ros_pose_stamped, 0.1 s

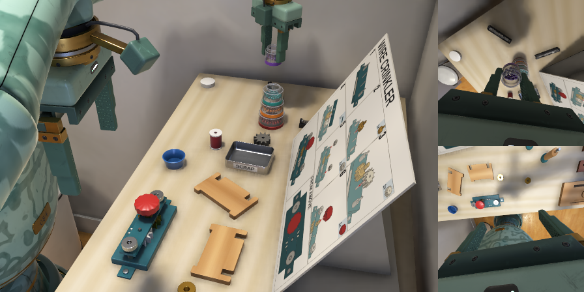R 331 -109 296, 0 0 -100, 0 -100 0, 110. L 514 460 156, -1 1 -100, 69 -72 -1, 38. Base. Camera 549 -513 622, -13 79 -60, 99 15 -2
right_pose: {position: {x: 0.3311, y: -0.1088, z: 0.2957}, orientation: {x: 1.000, y: 0.000, z: -0.001, w: 0.000}}
right_gripper: {position: 0.1100}
left_pose: {position: {x: 0.5141, y: 0.4604, z: 0.1556}, orientation: {x: -0.928, y: -0.373, z: 0.003, w: 0.004}}
left_gripper: {position: 0.0380}
base: {forward: 0.0000, left: 0.0000, turn_left: 0.000}

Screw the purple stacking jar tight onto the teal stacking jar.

right_pose: {position: {x: 0.3310, y: -0.1087, z: 0.2958}, orientation: {x: 1.000, y: 0.000, z: -0.001, w: 0.000}}
left_pose: {position: {x: 0.5185, y: 0.4252, z: 0.1580}, orientation: {x: -0.820, y: -0.572, z: 0.004, w: 0.004}}
left_gripper: {position: 0.0280}
